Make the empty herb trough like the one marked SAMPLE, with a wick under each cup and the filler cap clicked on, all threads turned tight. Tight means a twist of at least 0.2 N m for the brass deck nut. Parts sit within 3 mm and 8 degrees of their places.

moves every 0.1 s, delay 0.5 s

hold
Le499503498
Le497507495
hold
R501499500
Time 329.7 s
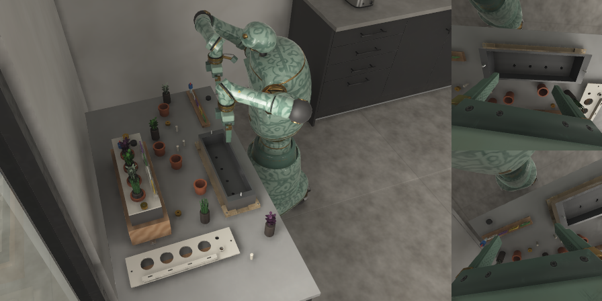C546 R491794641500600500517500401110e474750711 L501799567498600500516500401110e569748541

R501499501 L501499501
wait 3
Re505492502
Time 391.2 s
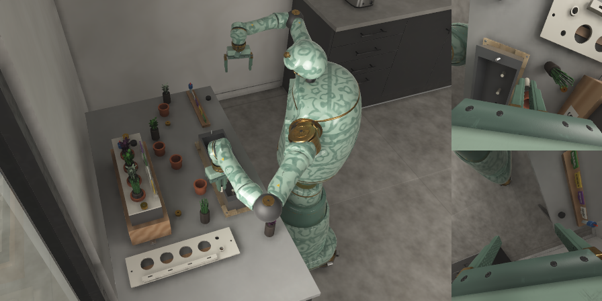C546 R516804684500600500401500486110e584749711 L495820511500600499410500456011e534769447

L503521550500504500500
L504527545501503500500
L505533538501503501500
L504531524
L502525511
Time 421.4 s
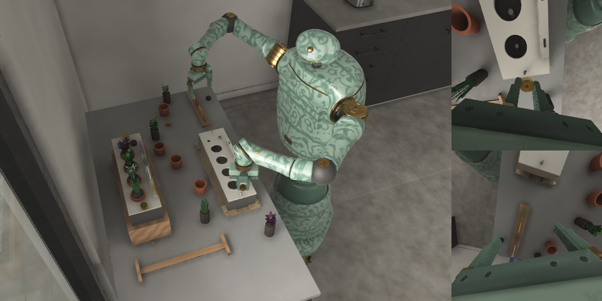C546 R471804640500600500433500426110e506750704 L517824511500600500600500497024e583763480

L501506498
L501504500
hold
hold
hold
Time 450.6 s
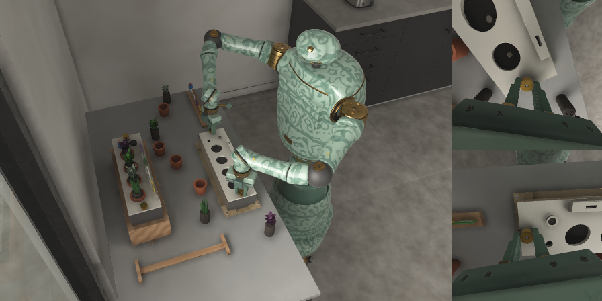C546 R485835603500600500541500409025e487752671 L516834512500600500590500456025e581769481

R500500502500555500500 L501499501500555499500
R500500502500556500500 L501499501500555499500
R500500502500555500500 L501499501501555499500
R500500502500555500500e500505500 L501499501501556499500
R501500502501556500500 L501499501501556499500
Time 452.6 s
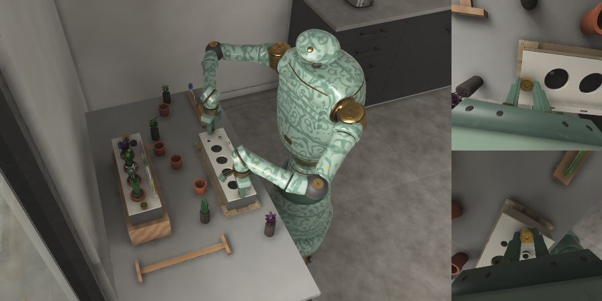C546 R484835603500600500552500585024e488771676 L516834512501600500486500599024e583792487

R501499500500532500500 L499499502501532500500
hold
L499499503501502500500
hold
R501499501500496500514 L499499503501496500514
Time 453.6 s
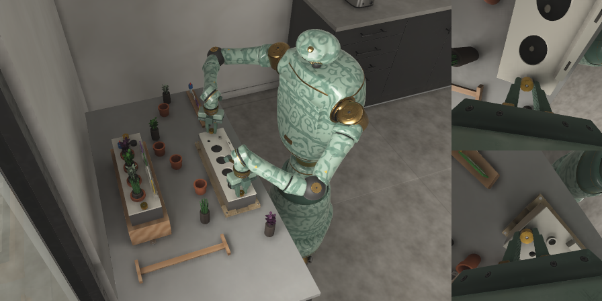C546 R485835603500600500598500481024e490779676 L516834512500600499588501547024e582801492

R500500501500445500500 L501500500499444501500
R500499500500443500500 L500500500499444500500e500490494
R500499500500444500500 L500499500500445500500
R500499500500445500500 L501499500500445501500
R500499500500444500500 L501499500499443501500
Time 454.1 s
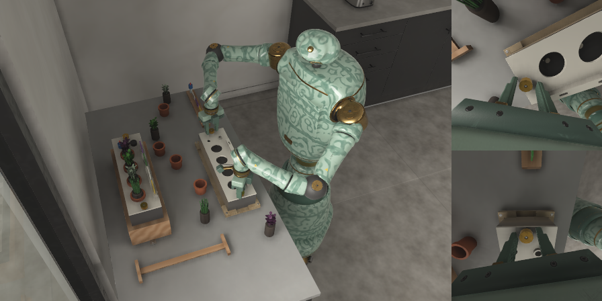C546 R485835603500600500579500561038e489774676 L516834513500600500522500598038e582795489

R501499500500444500500 L501499500499443501500
R501500500500444500500e499487497 L500499500500444501500e500491497
R501500500500444500500 L500499500500445500500
R500499500500444500500 L501499500499444500500
R500499501500444499500 L501500500499444500500
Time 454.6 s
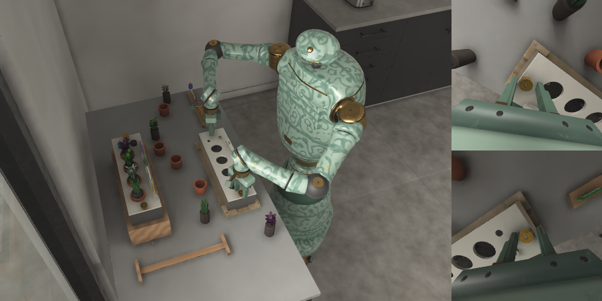C546 R485835603500600500486500599038e488769676 L516834512500600500426500568038e582789486

R500499501500444500500 L500499500499444501500
R500499500500445500500 L500499500500445501500
R501499500501445500500 L501499500500444501500e500493498
R501499500500443500500 L501500500499443500500
R500500500500447500500 L501500500499448500500
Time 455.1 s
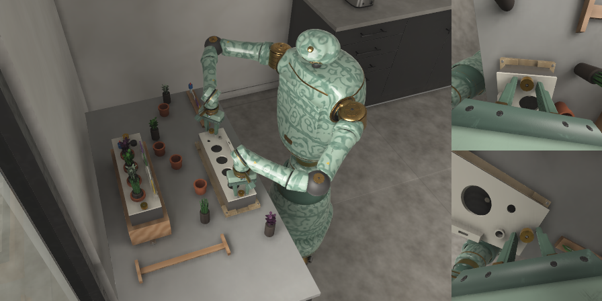C546 R485835603500600500407500537038e488763674 L516834513500600500405500470038e582783484

R500500500500467500500 L500499500500467501500
R500499500500492500462 L500499500500492500462
R501499500500520500500 L501499500500520500500
R501500501500542500500 L501499501501542500500
R501500501500551500500 L500499501501551499500
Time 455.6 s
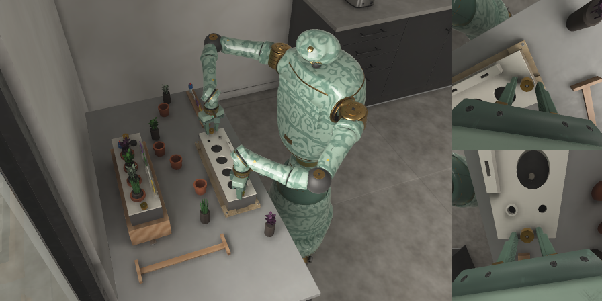C546 R485835603500600500421500439038e487758673 L516834512500600500478500402038e582778482

R501500501500553500500 L500499501501553499500
R501500501500552500500e500506501 L500500501500552500500
R501500501500552500500 L500500501501552500500
R501500501500553500500 L500499501501553499500
R501500501500553500500 L500499501501553499500
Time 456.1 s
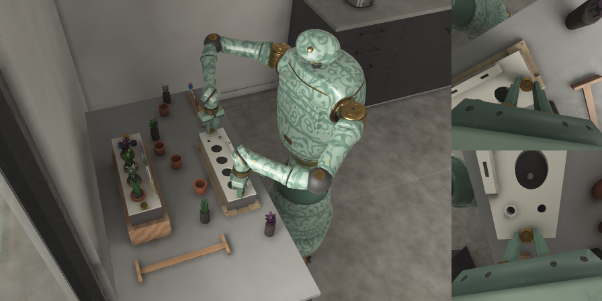C546 R485835603500600500409500458026e487759673 L516834512500600500457500410026e582778482

R500500500500553500500 L500499501501553500500
R500500500500553501500 L500499501501553500500
R500500500500552501500 L500499501501552499500e500513505
R500500501500553501500 L500499501501553499500
R499500501500552501500 L500499501501553500500
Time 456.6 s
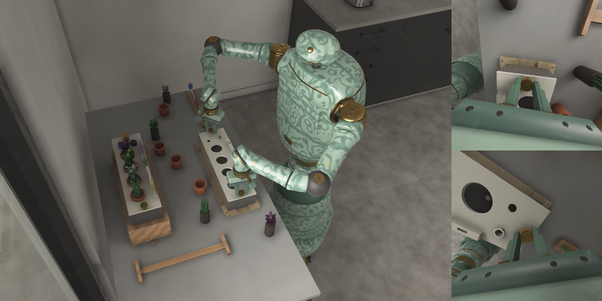C546 R485835603500600500414500552026e487763674 L516834512500600500401500485024e582783483

R499499501500552501500e501506501 L500499501501552500500
R499499501500553501500 L500499501501552500500
R499499501500553501500 L500499502501553499500
R499499502500552501500 L500499502501552499500
R500499502500552501500 L500499502501552500500e500513508
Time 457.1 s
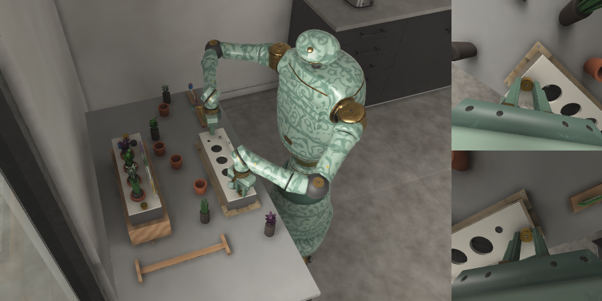C546 R485835603500600500496500600024e488768675 L516834512500600500433500574024e582789485

R500499502500552501500 L499499502501552500500
R500499502500550500500 L499499502501550500500
R500499502500532500500 L500499502501532500500
L501499501500513500500
hold
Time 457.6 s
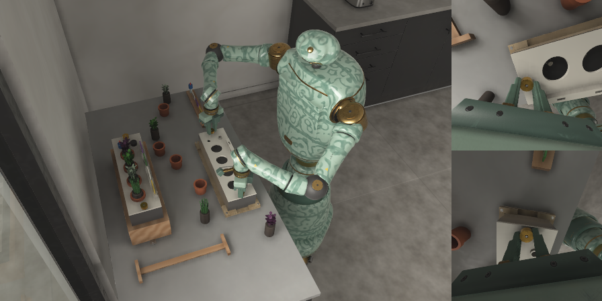C546 R485835603500600500580500560024e489773676 L516834512501600500523500597024e582794488

hold
hold
R501500500500515500500 L501499501500515500500
R501500500500527500500 L501499501500527499500
R500500500500521500500 L501499501501520499500
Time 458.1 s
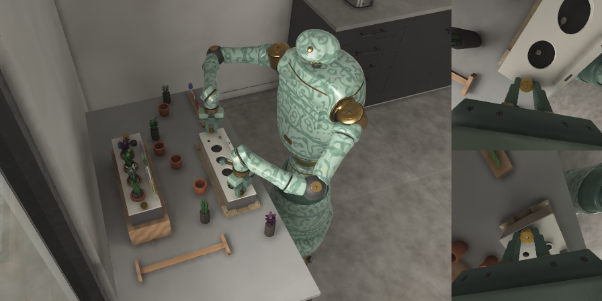C546 R485835603500600500600500507026e490777676 L516834512500600500573500569026e582798491

hold
L500499501500501500500
hold
R500499501500500500512 L500499501500500500512
hold
hold
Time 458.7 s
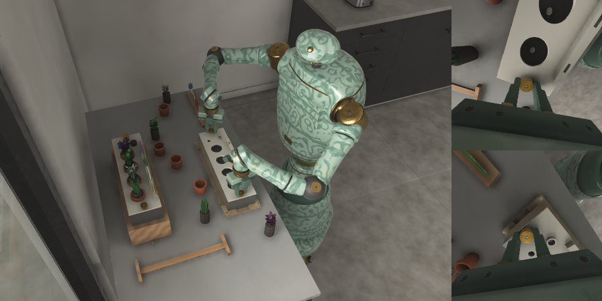C546 R485835603500600500598500481026e490778676 L516834512500600500587500548026e582799492

R501500500 L501500500
R501498500 L501498499500499500500
R501487500500499500500 L501488499500496500500
R500476502500498500500 L502477499500491501500e498483491
R500475512500496500500 L511471495500485501500e505477484
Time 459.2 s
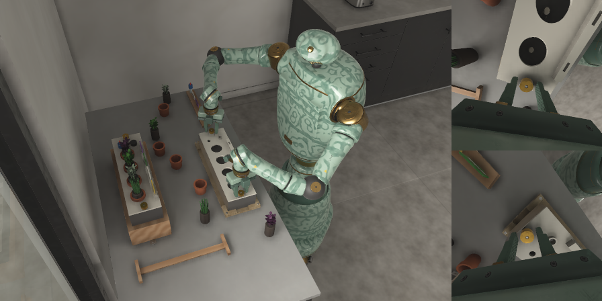C546 R485835603500600500598500480038e490778676 L516834513500600500588500547038e582799492

R499480525500495500512 L521470490500481500500
R497488540500494500500 L531472485500478500500
R497497551500493500500 L538476481500476499500
R497504555500492500500 L541480480500476499500
R497507555501492500500 L541483480501476500500
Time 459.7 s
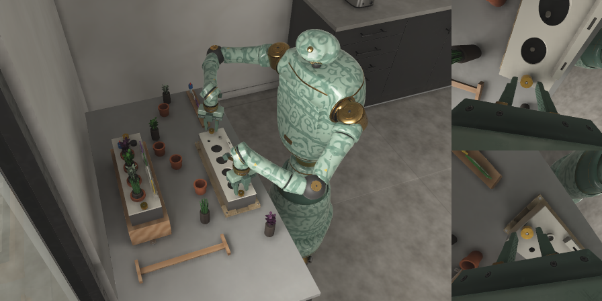C546 R485830604500600500598500482038e490776677 L516829512500600500585500553038e581796490

R496509555501492500500 L541485480501476500500
R496510555501492500500 L541486480500476499500
R496511554500493500500 L540487481500476499500
R496513555500493500500 L541487480501476499500
R497514554501492500500 L541487480500476499500
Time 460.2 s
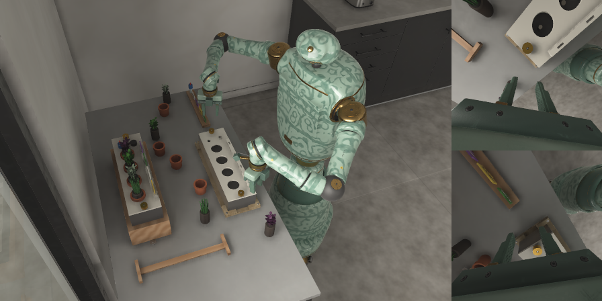C546 R483825625500600499600500494050e499770697 L532816504500600499557501582038e596781476

R497514554501492500500 L541487479500476499500
R496516554501493500500e528492516 L540488480500476499500
R496518554500493500500 L540489480500476500500
R496521551500493500500 L541490480500476500500
R497522548501494500500 L539490480500477499500
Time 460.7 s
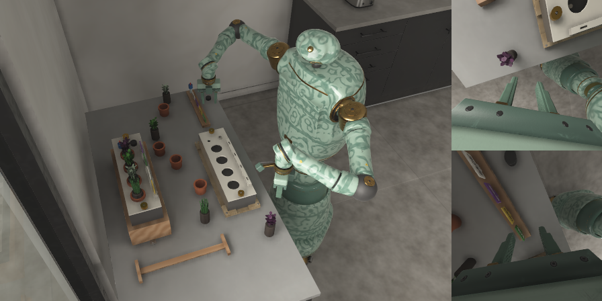C546 R480831655500600499600500508050e518764716 L553808493499600500517500599038e620771469

R498521534501495500500 L530492485500482499500
R498519521 L521494489500487499500
R499511509 L511497494
R500503503 L503499498500498500500
R500500500500500501500
